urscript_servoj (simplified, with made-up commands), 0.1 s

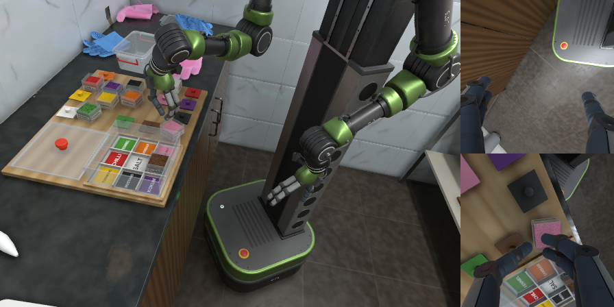R joints -25 -2 109 -31 -101 -107, 431 -93 949, -8 13 -99, -55 82 16, 13, tips 0 -16 146, 12 14 146, -12 14 146. L joints 2 -50 111 -1 -80 -1, 121 222 787, 38 0 -93, -93 0 -38, 126, tips 0 75 145, 12 -74 147, -12 -74 147. Torso joints 745. Base. Camera 598 633 1537, -35 -61 -71, -91 39 12
right: servoj([-0.4410, -0.0265, 1.9089, -0.5419, -1.7559, -1.8599])
right: rq_move(229)
right: set_thumb([0.000, -0.016, 0.146])
right: set_index([0.012, 0.014, 0.146])
right: set_middle([-0.012, 0.014, 0.146])
left: servoj([0.0304, -0.8649, 1.9438, -0.0104, -1.3910, -0.0259])
left: rq_move(0)
left: set_thumb([0.000, 0.075, 0.145])
left: set_index([0.012, -0.074, 0.147])
left: set_middle([-0.012, -0.074, 0.147])
set_torso([0.745])
set_base([0.000, 0.000, 0.0000])

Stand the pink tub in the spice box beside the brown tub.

right: servoj([-0.4426, -0.0314, 1.8962, -0.5502, -1.7491, -1.8424])
right: rq_move(230)
right: set_thumb([0.000, -0.015, 0.146])
left: servoj([0.0296, -0.8650, 1.9437, -0.0103, -1.3907, -0.0251])
set_base([0.000, 0.000, -0.0001])
